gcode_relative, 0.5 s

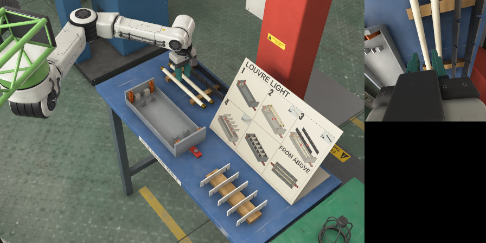R 839 -267 901, 0 0 -100, 85 -52 0, 30. Base. Camera -341 -747 2061, 61 25 -75, 37 -93 -1

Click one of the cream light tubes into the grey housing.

G91 G1 X-3.7 Y0.3 Z-38.6 A-0.5 B-0.1 C0.5 S29.6
